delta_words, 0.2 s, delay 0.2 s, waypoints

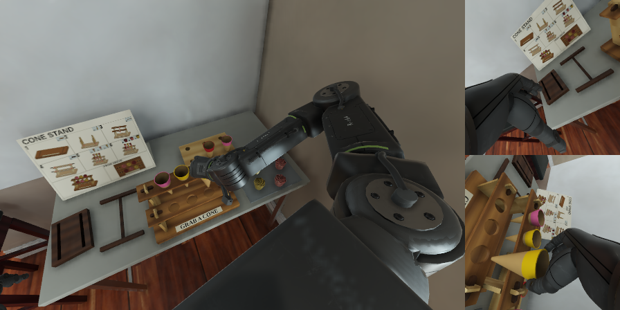R -91 502 330, 5 81 58, -100 0 8, 31, tips 12 10 105, 12 69 105, 5 36 58, -8 34 52, -18 33 46. L -471 513 -6, 0 100 0, 57 0 -82, 81, tips 13 10 103, 18 -89 104, 3 -89 105, -11 -90 102, -24 -88 86. Base. Head -34 52. Camera 775, 0 78 62, 100 0 0

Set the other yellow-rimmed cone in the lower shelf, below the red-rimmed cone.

R left 1 down 80 near 5 ccw 1 close 15t501504500i500496500m500500500r500500500l500500500 L right 1 tipaway 0 B501500500 E501500
